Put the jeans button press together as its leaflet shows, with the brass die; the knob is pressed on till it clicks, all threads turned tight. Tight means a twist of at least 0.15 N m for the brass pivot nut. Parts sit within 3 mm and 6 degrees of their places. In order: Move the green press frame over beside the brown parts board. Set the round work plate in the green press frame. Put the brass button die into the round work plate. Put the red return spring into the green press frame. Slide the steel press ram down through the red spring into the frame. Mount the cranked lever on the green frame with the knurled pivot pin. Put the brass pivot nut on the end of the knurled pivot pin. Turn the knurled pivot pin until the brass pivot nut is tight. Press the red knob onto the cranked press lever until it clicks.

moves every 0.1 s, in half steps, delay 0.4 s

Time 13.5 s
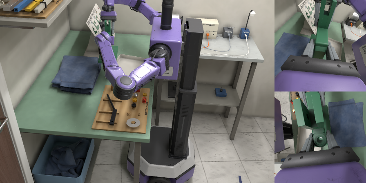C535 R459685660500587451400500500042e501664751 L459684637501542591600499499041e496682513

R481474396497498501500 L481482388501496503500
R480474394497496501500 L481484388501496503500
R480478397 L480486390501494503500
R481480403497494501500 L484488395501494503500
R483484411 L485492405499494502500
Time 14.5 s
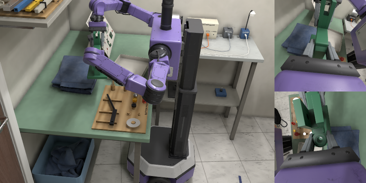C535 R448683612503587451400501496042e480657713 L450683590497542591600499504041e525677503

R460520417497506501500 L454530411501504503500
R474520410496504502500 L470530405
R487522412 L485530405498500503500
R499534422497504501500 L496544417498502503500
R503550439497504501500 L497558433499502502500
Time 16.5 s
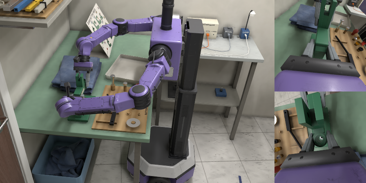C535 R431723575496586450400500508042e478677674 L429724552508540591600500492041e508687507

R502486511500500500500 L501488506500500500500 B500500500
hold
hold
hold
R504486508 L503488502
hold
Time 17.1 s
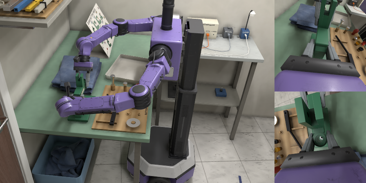C535 R431723575496586450400500509042e478677674 L429724552507540591600500492040e508688507

hold
hold
R504484508 L503486502
hold
hold
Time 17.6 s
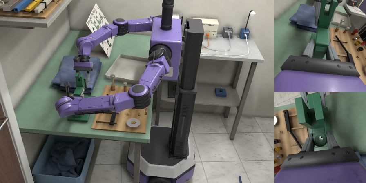C535 R431723575496587450400500509042e478677674 L429724552508540591600500491040e508687507

hold
R505496503499500502516 L505496503500500500517
hold
R504498505500500500500
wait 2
L500502500
hold
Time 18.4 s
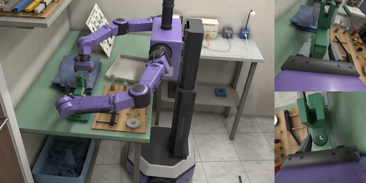C535 R431722575495586450400499509058e478677674 L429722553508540591600501491057e508687507

hold
hold
hold
R503492514 L499500487497500501500
R504480529 L498496474494500501500
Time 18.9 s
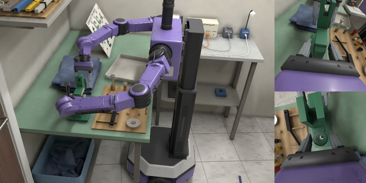C535 R431722575495586450400500509058e478677674 L429723553508540591600500491057e508687507

R504458544 L495486453
R507440546 L494472441
R520430545497506501500 L494460431496498502500
R537428542494512501500 L498448428492494504500
R553438550492520502500 L504436433488494507500
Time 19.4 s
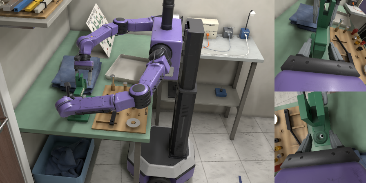C535 R431720578495586450400499509058e477675679 L429723550508542591600500492057e507687507

R563450557493524500500 L513430441484494509500
R554466556494524498500 L514440454484496506500
R540476544495520497500 L511456466488496504500
R522488525 L505476479
hold
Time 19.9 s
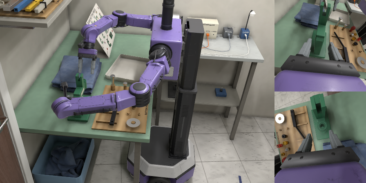C535 R438706588490585448401499517058e475668697 L429713535504546588600503494057e509684507

hold
hold
hold
hold
hold
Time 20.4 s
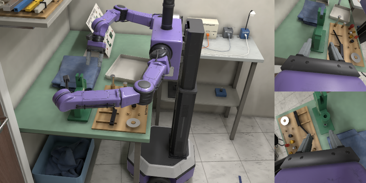C535 R444702595485583446404500528058e476666705 L431706529501552585600505496057e511682506

hold
L501498503
hold
hold
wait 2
B498500503
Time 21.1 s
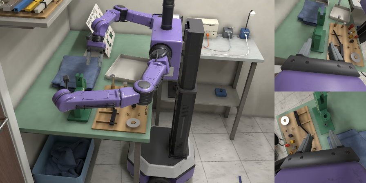C535 R444702595485583447404501527058e476666705 L431706530501552585600504496057e511682506

B491500513
B481500528
L508498496 B472499544
R511496495 L512496493 B464498557
R508496496 B457497567
L504498498500498500500 B452497572
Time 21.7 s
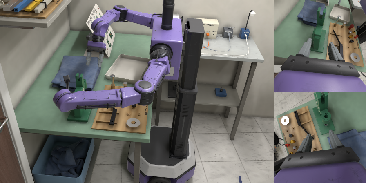C535 R446703593487583446403501525058e477666701 L434706527499552585600504498057e519682504

R503498502500500500500 B450497575
R503498502 B450497575
B451497573
B455497567
B462498558
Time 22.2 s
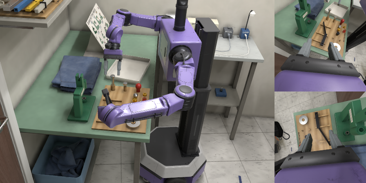C535 R480702568499583445400501503058e486666680 L483706501480552583598504521057e573682499

R496500502 B470498545
B479499531
R491502503 L492502502 B489499516
L491502503
R492502502
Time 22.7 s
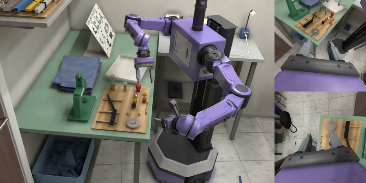C535 R522702552512583446402500479058e499666662 L541705488460552575590505544057e626682506

L494500501500502500500
hold
hold
hold
hold
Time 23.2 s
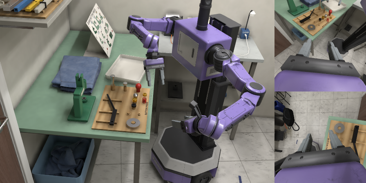C535 R528702551515583447403501475058e501666661 L550706487457552574588504548057e632682507

R496502499500500500530
R489512495497502501500
R477524487493506500500
R460544478488510499500
R445560470485512497500
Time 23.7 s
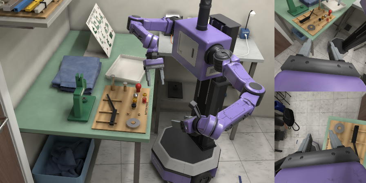C535 R529702551515583447403501475058e501666661 L550706487457552574588505547057e631682507

R434578465481514497500
R427586465478516497500
R420588468474518499500
R415584472474518499500
R425578476477518499500
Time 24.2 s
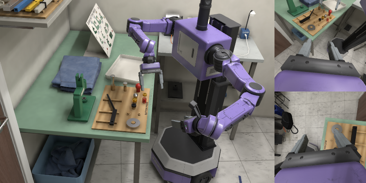C535 R521710546512579440402500480088e499674662 L550706487457552574588505547057e631682507

R438570477481516499500
R461558479487510498500
R479546481493506500500
R492528487
hold
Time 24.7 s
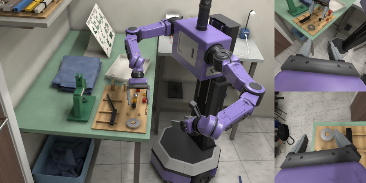C535 R505729539505568427400500493088e499690663 L550706487457552574588505547057e631682507

hold
hold
hold
hold
hold
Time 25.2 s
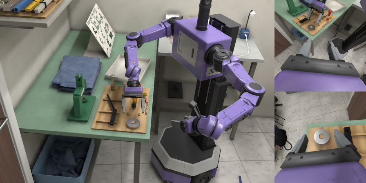C535 R501736536503565424400500496088e500694662 L550706487457552574588505547057e631682507

R500516493498500499500
R501532484
R502550475
R500556471
R500554476
R500544483
R501526491
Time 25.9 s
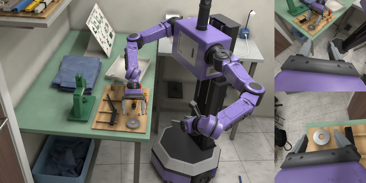C535 R501741534503564423400500496088e502697659 L550705487457552574588505547057e631682507

R499514497
hold
hold
hold
R500498500500500500460
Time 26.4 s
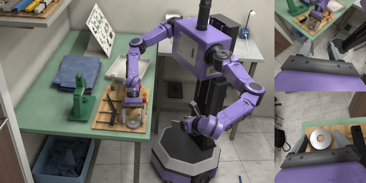C535 R501749530503564423400500496088e506701655 L550706487457552574588505547057e631682507

R500498500500500500460
R500498500500500500460
R500498500500500500490
R500498500500500500490
R502498501500500500490
hold
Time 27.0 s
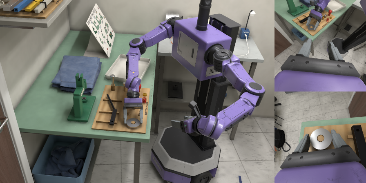C535 R501749530503564423400500497071e506701655 L550706487457552574588505547057e631682507

hold
R499498502
hold
hold
hold
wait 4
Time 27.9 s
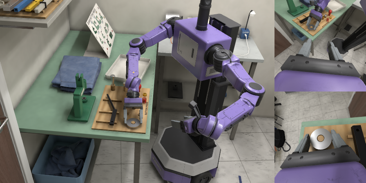C535 R501749530503564423400500497071e506701655 L550706487457552574588505547057e631682507

R502498501
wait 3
R499480502
R498458503500502500500
R490428508499512502500
R479412513501524503500
R461412515502532504500
R443426512504534505500
R421450507506536506500
R405470501504538508500
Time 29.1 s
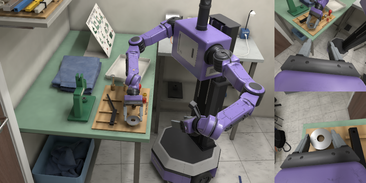C535 R500741531500564423400500500071e503695657 L550706487457552574588505547057e631682507

R401490503504540508500
R407502512504540508500e511496481
R415510532503540507500
R425512551499542504500
R432516572498544503500
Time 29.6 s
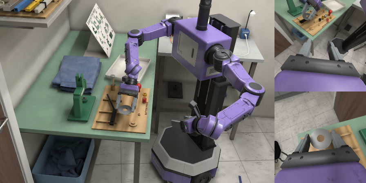C535 R485729532477566428404495527071e503686655 L550706487457552574588505547057e631682507

R437516586496546499500
R442516596496546499500
R446514601494546498500
R450516606497546498500
R449516611495546497500
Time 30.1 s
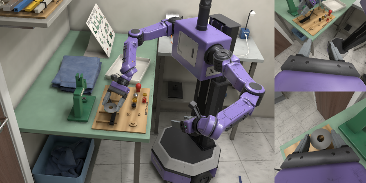C535 R468731541454565440417492555071e501686659 L550706487457552574588505547057e631682507

R447518611495546497500
R444518607495544497500
R442520593495540497500
R441518576497534498500
R446518548497526498500
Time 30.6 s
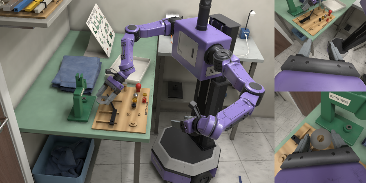C535 R456735564437564456441496580071e496685671 L550706487457552574588505547057e631682507

R454514525498518499500
R471510507
hold
R497500501
hold
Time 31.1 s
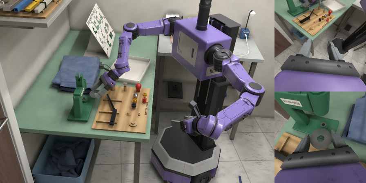C535 R443739580429564472464501593071e495686677 L550705487457552574588505547057e631682507

hold
hold
hold
R502498501
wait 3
R482500495
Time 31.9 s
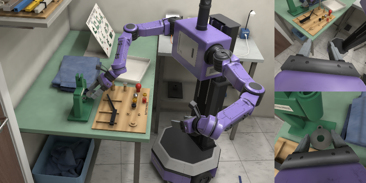C535 R440740581428564474466501594071e495686676 L550706487457552574588505547057e631682507

R466502489
R451504484
R447506481
R454508483502498501500
R465512488
R481508492
R492504497
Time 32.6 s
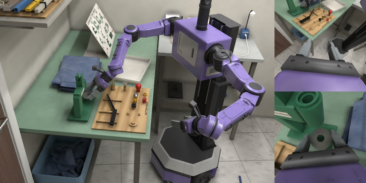C535 R433740578428564474466501594071e496688671 L550706487457552574588505547057e631682507

hold
hold
hold
R500498500500502500500
R502500501498502499500
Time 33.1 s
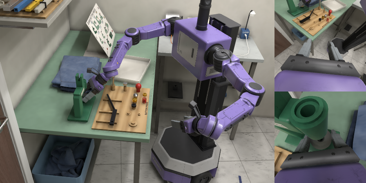C535 R428742576428564474465500594071e497690668 L550706487457552574588505547057e631682507

R502504501
R502508501
R499512502
R500512500
hold
hold
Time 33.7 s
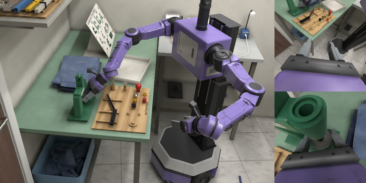C535 R429743577428565474466501594071e497690668 L550706487457552574588505547057e631682507

hold
R502500501500500500510
hold
hold
hold
hold
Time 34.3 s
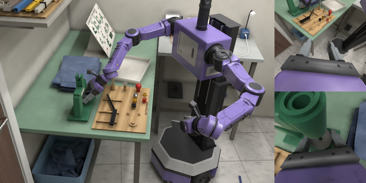C535 R428745577428565474466500594071e498691667 L550706487457552574588505547057e631682507

hold
R514488505
R528474509e490488525
R545458516
R559448516500496500500
R576440506500492500500
R593442495500486500500
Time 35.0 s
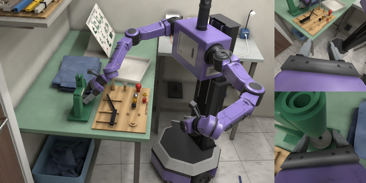C535 R431743577428564474466500594081e497690669 L550706487457552574588505547057e631682507

R607460485500478500500
R616484482501470503500
R624504492502464504500
R628508504502460504500
R630504518502460504500
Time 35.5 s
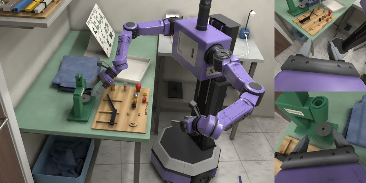C535 R447731578430564468459501591081e494682678 L550706487457552574588505547057e631682507

R630498525502462504500e497498554
R630488530501464503500
R628482529500466500500
R620478526498470499500
R611480522498474499500
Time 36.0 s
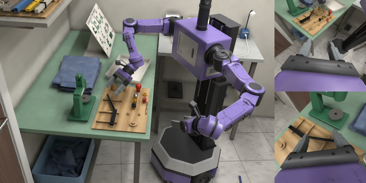C535 R475732580439562451436498577081e493680688 L550706487457552574588505547057e631682507

R591492511499478497500
R571504502499482497500
R542520492499488497500
R518530488498492499500
R504524491
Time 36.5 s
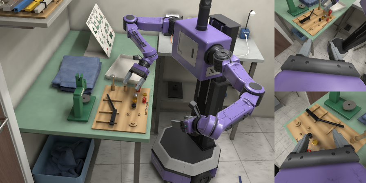C535 R500728585451561438421499561081e493679695 L550705487457552574588505547057e631682507

R501514496
R501502498
hold
hold
hold
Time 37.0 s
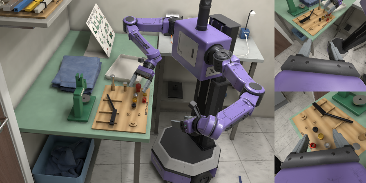C535 R505732584456561435417500556081e493681693 L550706487457552574588505547057e631682507

hold
R496516492500500500460
R491532482500500500460
R486550474501500498467
R485556473
R487554477
R490546483
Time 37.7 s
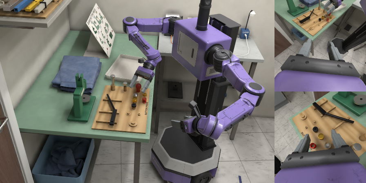C535 R504734582456561435417500556042e493683692 L550705487457552574588505547057e631682507

R494528491
hold
hold
hold
R502500501500500500461
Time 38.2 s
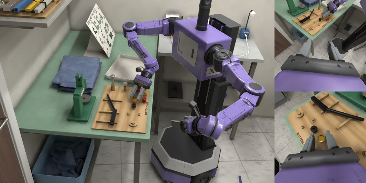C535 R502745577456562435417500556039e493689687 L550706487457552574588505547057e631682507

hold
hold
R500500500
hold
hold
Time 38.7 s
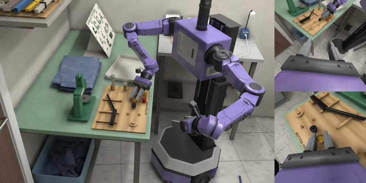C535 R502745577456562435417500556027e494689687 L550705487457552574588505547057e631682507

hold
hold
R498502499
hold
hold
R500502500
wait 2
R500482500
R499460502
R492438502497504501500
R479436505497510501500
R449452507498520499500
R420476508501526498500
R388492504502534497500
R370496504505540496500
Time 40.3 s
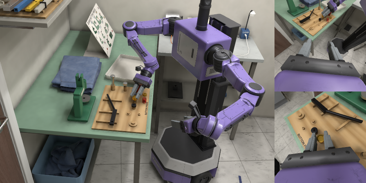C535 R501738577455562435418500557027e493684688 L550706487457552574588505547057e631682507

R361490505505544496500
R361484510506546499500e502492468
R363482516504546501500e502498468
R365488522501546503500e503502471
R373504520497538505500
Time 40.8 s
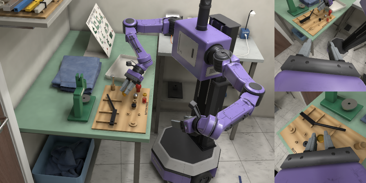C535 R480734578443564448433501574027e493681686 L550706487457552574588505547057e631682507

R387514513496530507500
R413518504497518505500
R439516497498510503500
R466510496
hold
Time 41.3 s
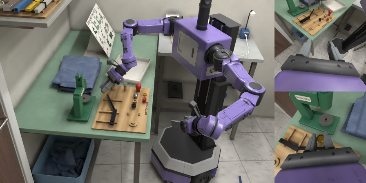C535 R451732581429564469460500592027e494682680 L550706487457552574588505547057e631682507

R496500499499500502500
R500500500
hold
hold
hold
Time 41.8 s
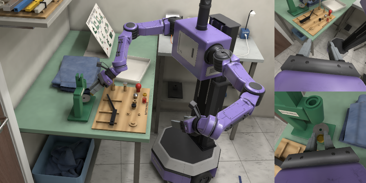C535 R440735581426562473466500594027e494685677 L550706487457552574588505547057e631681507

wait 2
R483500496
R466500489
R451500484
R447500481
R452504485
R466508489
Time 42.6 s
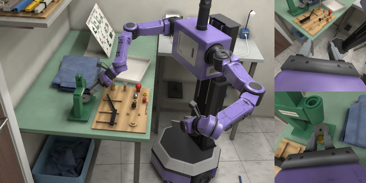C535 R439735580426562473466500594027e495685675 L550705487457552574588505547057e631681507

R482508495
hold
R498502499
hold
hold
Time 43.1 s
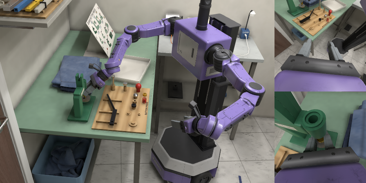C535 R429736577426562473466500594027e497687669 L550706487457552574588505547057e631681507

hold
R500498500502498501500
R501498498
R501502498
R500508500
R500512500
R500512500
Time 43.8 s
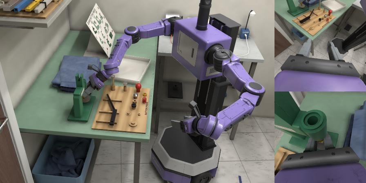C535 R429737576426562473466500594027e497688669 L550706487457552574588505547057e631681507

R500514500
R498516499
R500512500
R500510500
R500508500
